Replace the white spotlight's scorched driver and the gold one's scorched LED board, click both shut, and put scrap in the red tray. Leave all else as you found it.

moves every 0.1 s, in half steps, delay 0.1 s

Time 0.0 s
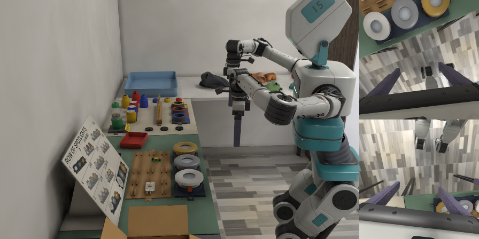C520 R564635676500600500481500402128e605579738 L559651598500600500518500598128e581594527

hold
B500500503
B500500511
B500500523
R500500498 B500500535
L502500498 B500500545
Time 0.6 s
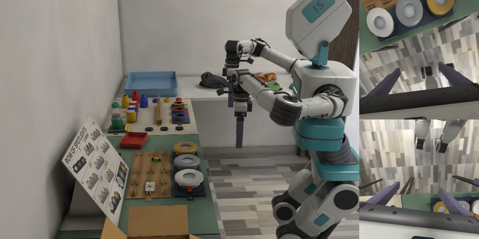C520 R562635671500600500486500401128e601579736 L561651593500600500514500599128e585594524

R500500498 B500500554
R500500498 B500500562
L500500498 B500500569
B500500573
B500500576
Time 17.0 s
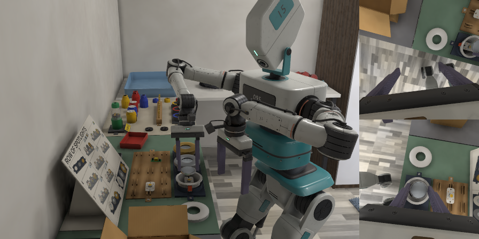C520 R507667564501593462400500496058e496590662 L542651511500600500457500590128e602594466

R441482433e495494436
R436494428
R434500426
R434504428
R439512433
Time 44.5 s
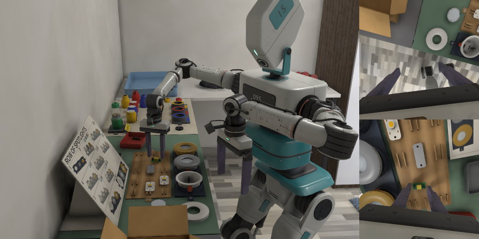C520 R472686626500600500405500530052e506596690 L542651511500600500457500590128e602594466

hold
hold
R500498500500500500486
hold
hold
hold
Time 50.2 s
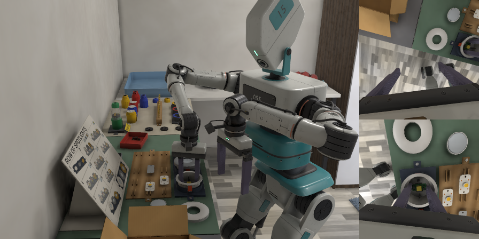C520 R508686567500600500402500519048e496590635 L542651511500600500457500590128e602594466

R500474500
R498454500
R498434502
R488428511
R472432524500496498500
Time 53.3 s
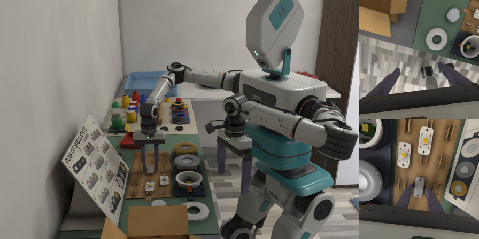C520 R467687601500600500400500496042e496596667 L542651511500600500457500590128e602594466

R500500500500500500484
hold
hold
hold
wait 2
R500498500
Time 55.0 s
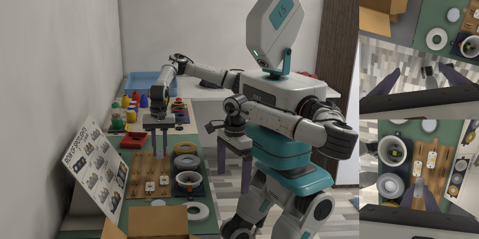C520 R481665590500600500400500496029e497585663 L542651511500600500457500590128e602594466

R578500435
R578500435
R574504436
R568512443
R552528456
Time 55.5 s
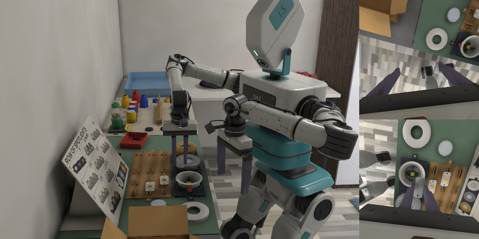C520 R501666572500600500400500496029e497582647 L542651511500600500457500590128e602594466

R535544470e500512461
R517546484
R507536494
R502520500
hold
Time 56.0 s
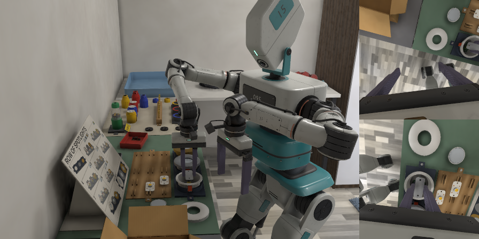C520 R508676567500600500400500496029e496586638 L542651511500600500457500590128e602594466

hold
hold
R500510500
R500520500
R500524500
R500520500
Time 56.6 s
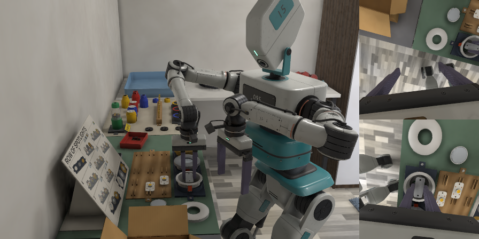C520 R508679567501600500400501496029e496587637 L542651511500600500457500590128e602594466

R500516500
R500512500
R500510500
R500510500
hold
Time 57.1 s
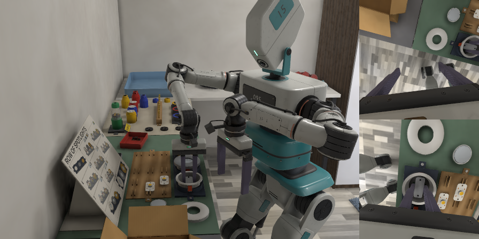C520 R508683567500600500400500496029e496589636 L542651511500600500457500590128e602594466

hold
R500500500500500502510
hold
R500500500500500500500
hold
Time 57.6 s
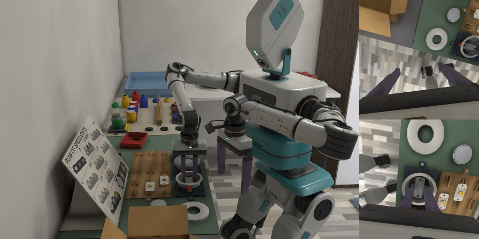C520 R508683567499600500400499496031e496589636 L542651511500600500457500590128e602594466

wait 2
R500498500
R500484500
R498466500
R494446501
R487436507
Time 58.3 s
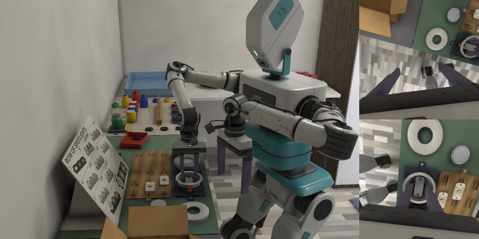C520 R508679567500600500400500496039e496588637 L542651511500600500457500590128e602594466

R463444518
R439460529
R421480535
R418498537500500500492e498504537
R428518535
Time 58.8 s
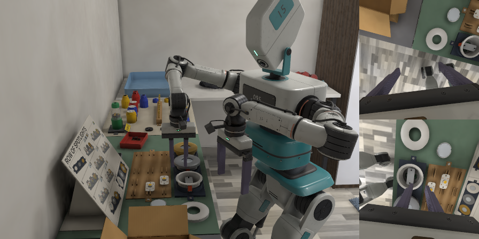C520 R496667572500600500400500496039e496584646 L542651511500600500457500590128e602594466

R442534526
R464550516
R485558507
R496550503
R500534498
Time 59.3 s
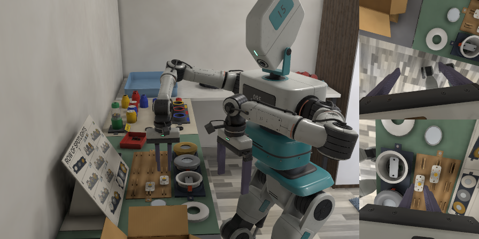C520 R483677579500600500400500496031e495590650 L542651511500600500457500590128e602594466

R500518498
R500506500
hold
hold
R500510500
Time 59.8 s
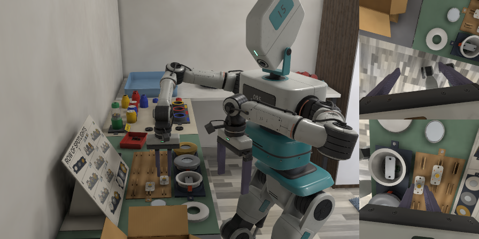C520 R483682579500600500400500496031e494592650 L542651511500600500457500590128e602594466

R500520500
R500522500
R500518500
R500512500
hold
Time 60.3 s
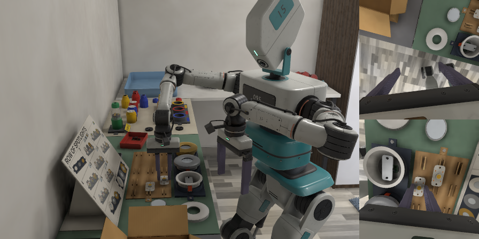C520 R483686579500600500400500496031e494594649 L542651511500600500457500590128e602594466

hold
R502500500500500500482
hold
hold
hold
hold
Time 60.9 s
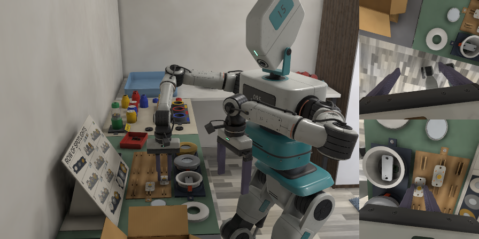C520 R483687579500600500400500496019e494595649 L542651511500600500457500590128e602594466

hold
R500496500
R500480500
R500460500
R502436498
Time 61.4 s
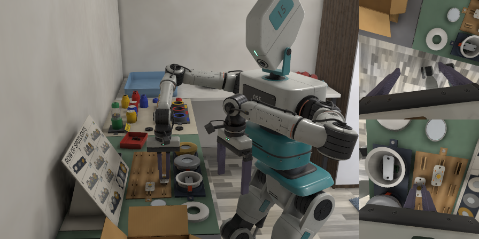C520 R483684579500600500400500496016e494594649 L542651511500600500457500590128e602594466

R507420496e509458502
R532428485e509458494
R560446473e508466480
R582472463e507476464
R591496459e507484454
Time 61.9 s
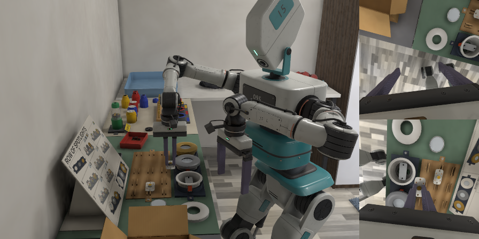C520 R492667574499600500400499496016e496584649 L542651511500600500457500590128e602594466

R580520463
R559536471500500498500
R532542485
R513538493
R504524499
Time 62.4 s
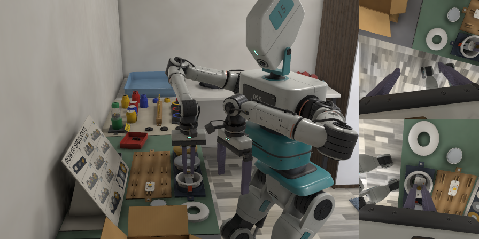C520 R508674567500600500400500496016e497584638 L542651511500600500457500590128e602594466

hold
hold
hold
R500512500
R500522500
R500524502
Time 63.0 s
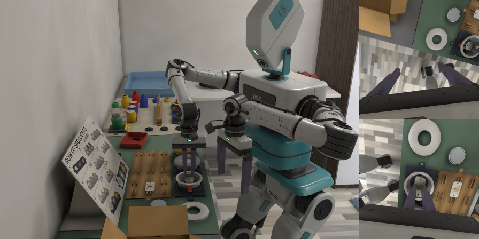C520 R508676567500600500400500496016e496586637 L542651511500600500457500590128e602594466

R498516500
R500514500
R500512500
hold
hold
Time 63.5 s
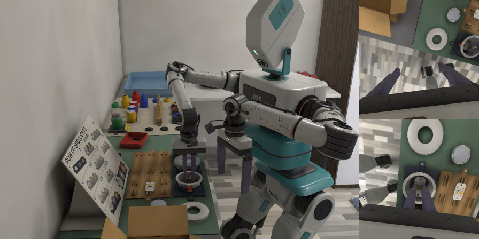C520 R508681567500600500400500496016e496589637 L542651511500600500457500590128e602594466

R500500500
hold
R500500500500500500510
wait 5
R500496500
R500482500
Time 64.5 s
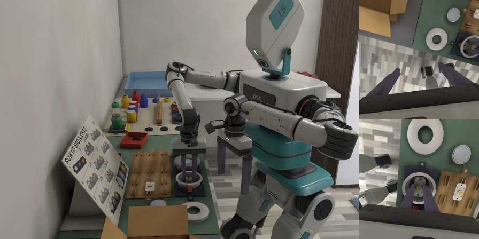C520 R508682567500600500400500496026e496589637 L542651511500600500457500590128e602594466

R498462498
R492442491
R481432479498500500500
R467446458487500499500
R451470439477500499500
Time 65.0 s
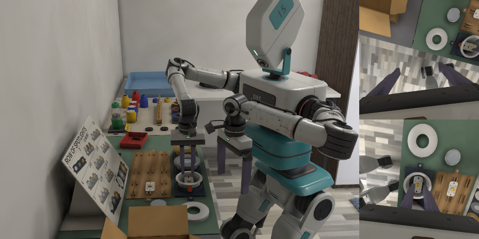C520 R506670565500600499400500496026e497584638 L542651511500600500457500590128e602594466

R437488425473500499500e497516495
R430494417471500500540e497522484
R429498415471500500540
R430504417471500500540
R441518431475500499540
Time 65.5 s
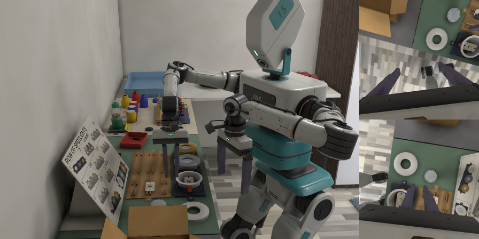C520 R490665545501597476400500496026e496589635 L543651511500600500457500590128e602594466

R456536448482500500537
R475552468488500502500
R489562486
R495556497
R498542500
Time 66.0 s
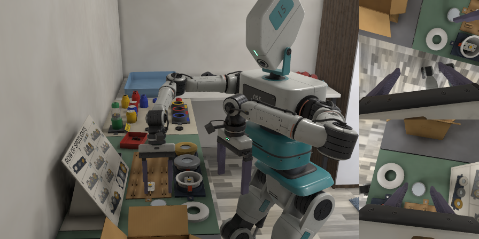C520 R480676533502593463400500496074e496600630 L542651511500600500457500590128e602594466

R502524500
hold
hold
hold
R498508500
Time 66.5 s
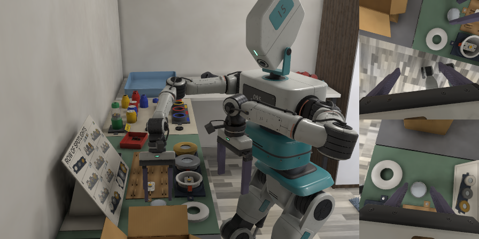C520 R480682533501593463400500496074e495604629 L542651511500600500457500590128e602594466

R498518500
R500522500
R502518500
R500510500
hold
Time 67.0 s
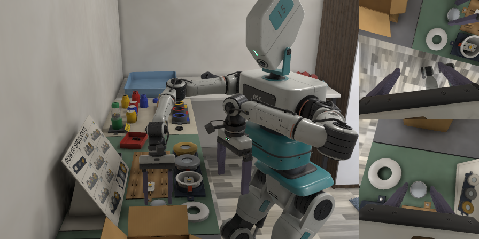C520 R479686533501593463400500496074e496606629 L542651511500600500457500590128e602594466

R500500500
R500500500500500498479
hold
R500500500
hold
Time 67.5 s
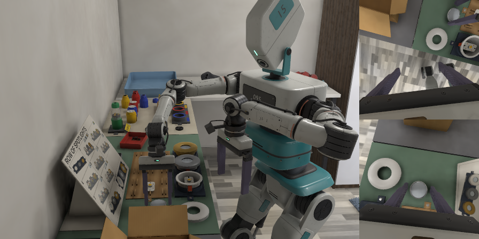C520 R479686533502593462400501496074e496606629 L542651511500600500457500590128e602594466

hold
hold
R500496500
R500482500
R500462500
R500438500
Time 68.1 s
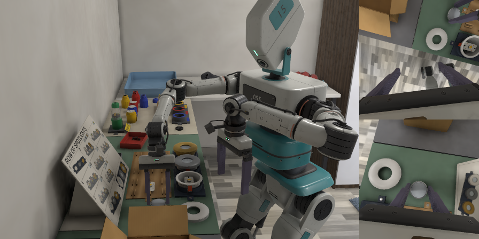C520 R479685533502593462400501496058e496605629 L542651511500600500457500590128e602594466

R502420502
R511416512
R522426528e499448533
R543450548e497452556
R561476567e496466570
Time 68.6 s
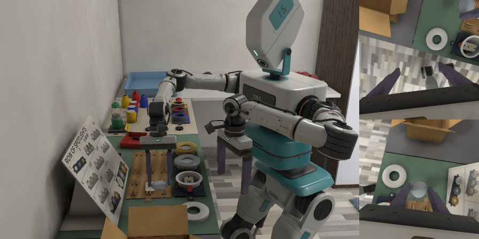C520 R482665535502593462400500496058e495594634 L542651511500600500457500590128e602594466

R569492578502500500500e498478580
R570498579
R570504579
R566510574
R553526558
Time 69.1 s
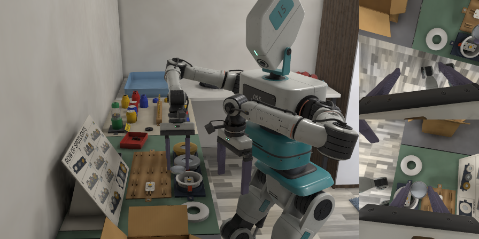C520 R500662555501593462400499496058e495588655 L542651511500600500457500590128e602594466

R537544539
R519548521
R508538509
R503520504
R500508500
